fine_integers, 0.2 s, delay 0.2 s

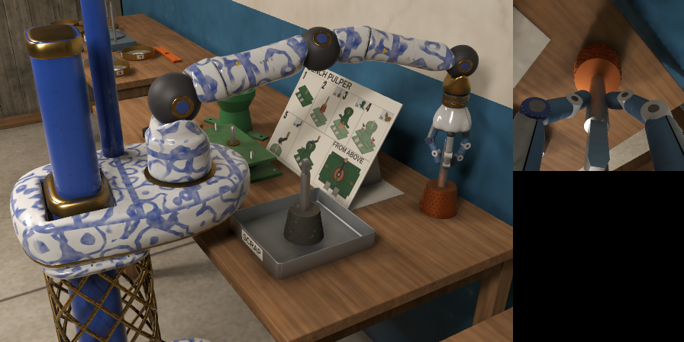R 692 -133 918, 0 0 -100, 35 -94 0, 15, tips 0 -17 146, 12 9 146, -12 8 146. Base. Camera -227 -1137 1564, 34 82 -46, 92 -39 -1
69220,-13342,91804,30886,5542,-11,1483,0,-1746,14595,1220,858,14595,-1151,772,14578,0,0,0

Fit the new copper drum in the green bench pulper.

69240,-13239,92068,30879,5540,-3,1800,0,898,13032,-1781,-1104,12050,1817,-1070,12088,-8,15,2
